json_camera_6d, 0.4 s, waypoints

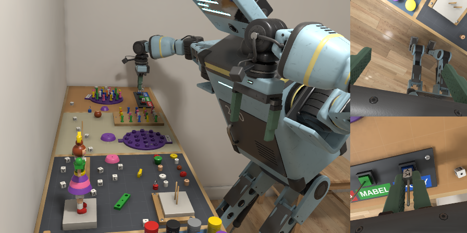R -187 -159 1880, -8 93 35, -21 -36 91, 13. L 177 21 826, -8 93 35, -50 -34 80, 110. Base. Camera 576, 8 -93 -35
{"right": {"position": [-0.187, -0.159, 1.880], "rotation": [-0.974, 0.001, -0.229, -0.214, -0.359, 0.909], "gripper": 0.013}, "left": {"position": [0.177, 0.021, 0.826], "rotation": [-0.864, 0.111, -0.491, -0.497, -0.344, 0.797], "gripper": 0.110}, "base": [0.000, 0.000, 0.000]}

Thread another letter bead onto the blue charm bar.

{"right": {"position": [-0.187, -0.159, 1.880], "rotation": [-0.974, 0.001, -0.229, -0.214, -0.359, 0.909], "gripper": 0.028}, "left": {"position": [0.177, 0.021, 0.826], "rotation": [-0.864, 0.111, -0.490, -0.497, -0.343, 0.797], "gripper": 0.110}, "base": [0.000, 0.000, 0.000]}
